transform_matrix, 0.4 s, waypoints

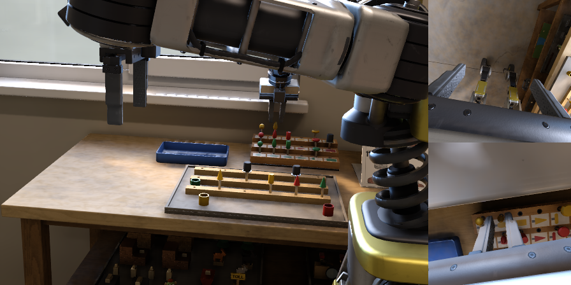R 211 -783 111, 3 -29 -96, -99 -13 1, 19. L 399 64 314, 0 0 -100, 0 -100 0, 110. Base. Camera 148 847 502, 14 -95 -28, -99 -16 4
right matrix: 0.122 -0.992 0.032 0.211 -0.948 -0.126 -0.294 -0.783 0.295 0.006 -0.955 0.111; gripper: 0.019
left matrix: 1.000 0.000 0.000 0.399 0.000 -1.000 0.000 0.064 0.000 0.000 -1.000 0.314; gripper: 0.110
base: 0.000 0.000 0.000

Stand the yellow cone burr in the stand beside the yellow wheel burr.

right matrix: 0.406 -0.907 0.111 0.250 -0.875 -0.421 -0.238 -0.638 0.262 -0.001 -0.965 0.121; gripper: 0.026
